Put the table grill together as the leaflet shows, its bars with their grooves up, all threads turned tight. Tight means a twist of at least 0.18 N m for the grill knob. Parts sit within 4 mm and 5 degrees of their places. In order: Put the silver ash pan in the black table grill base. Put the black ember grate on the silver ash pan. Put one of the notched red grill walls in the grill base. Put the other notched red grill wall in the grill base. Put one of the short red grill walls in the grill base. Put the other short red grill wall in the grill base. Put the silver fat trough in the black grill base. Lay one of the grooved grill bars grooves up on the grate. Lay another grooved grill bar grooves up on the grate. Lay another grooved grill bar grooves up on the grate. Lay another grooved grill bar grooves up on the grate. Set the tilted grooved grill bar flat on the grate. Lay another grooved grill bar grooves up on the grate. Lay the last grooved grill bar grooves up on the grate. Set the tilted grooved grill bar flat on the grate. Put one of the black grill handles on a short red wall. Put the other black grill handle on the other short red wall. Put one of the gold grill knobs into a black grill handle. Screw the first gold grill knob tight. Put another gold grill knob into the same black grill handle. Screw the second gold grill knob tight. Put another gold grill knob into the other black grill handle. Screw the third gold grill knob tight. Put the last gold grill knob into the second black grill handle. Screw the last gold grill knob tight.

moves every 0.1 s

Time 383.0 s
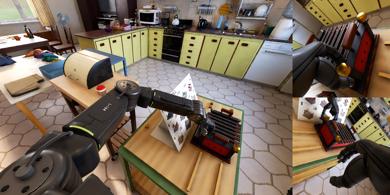C539 R608610267500599511502489599040t512513604i520566605m506566605r491534555l482532550e614555165 L576632342500600500403500474038t513486604i520436605m505434605r492466551l482467546e481566336 E536538

L498500500500484501500m500502500r500501503l500500503
L498500499500469501500r500501503
L499499499500458500500
L499499500501453499500r500500502e519504493
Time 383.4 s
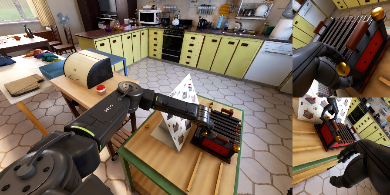C539 R608610267500599511502489599040t512513604i520566605m506566605r491534555l482532550e614555165 L575632342499600499419499441037t513485604i520436605m505436605r492467554l482467549e483567335 E536538

L500498500501452499500l501500501
L499498500501454500500
L499499500501468500500
hold
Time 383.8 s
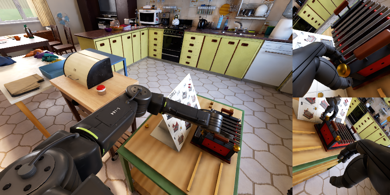C539 R608610267500599511502489599040t512513604i520566605m506566605r491534555l482532550e614555165 L576632342500600500456500410037t513485604i520436605m505436605r492467556l482467550e491569332 E536538

L498499500501495500500
hold
hold
Lt499497500i500502500m500502500l500501500
Lt499495500i500505500m500505500
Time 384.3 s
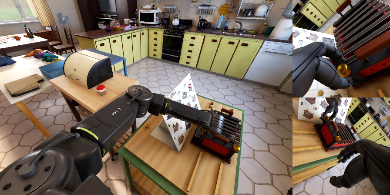C539 R608610267500599511502489599040t512513604i520566605m506566605r491534555l482532550e614555165 L576631342500600500458500409036t513485604i520436605m505437605r492467556l482467550e492569331 E536538

hold
Lt500496500i500504500m500505500
Lt500496500i500504500m500505500
Lt500496500i500504500m500505500
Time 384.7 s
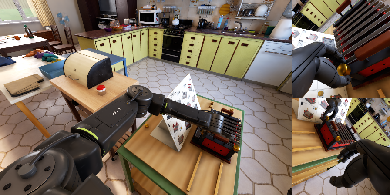C539 R608610267500599511502489599040t512513604i520566605m506566605r491534555l482532550e614555165 L576631342500600500458500409025t513480604i520442605m505443605r492467556l482468550e492569331 E536538

Lt500499500i500504500m500505500
L499500500t500501500i500504500m500505500
Li500504500m500505500
Li500505500m500503500
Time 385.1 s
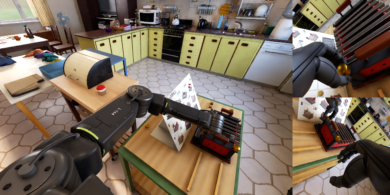C539 R608610267500599511502489599040t512513604i520566605m506566605r491534555l482532550e614555165 L576632343500600500458500409021t512481605i520446605m505448605r492467556l482468550e492569331 E536538

Lt501492499i500502500m500502499
Lt502481495i499506498m500506497r500500498l500499498
Lt503471489i498511495m499511494l501500498
Lt504468486i497515493m499514492r500500497
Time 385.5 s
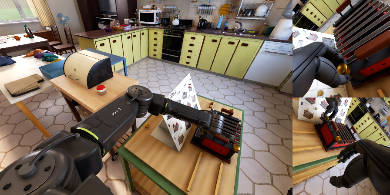C539 R608610267500599511502489599040t512513604i520566605m506566605r491534555l482532550e614555165 L576632342500600500458500409017t512477604i520447605m505449605r492467554l482467548e492569331 E536538

Lt504468486i497517493m499515492l501500498
Lt504469487m500515493r500500498
Lr500500498l500500498
Lr500500498l500500498
hold
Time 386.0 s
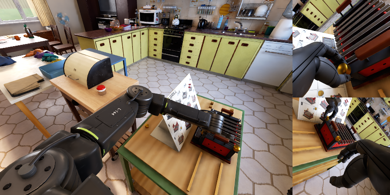C539 R609610267500599511502489599040t512513604i520566605m506566605r491534555l482532550e614555165 L576632343500600500458500409016t513478604i519448605m508449605r492467551l482467545e492569331 E536538

Li498515494r500500498l500500498
L500499499500501500500
L500499499500506500500
L500499499500512500500t504468486r500499498l500499499
L500499499500516500500
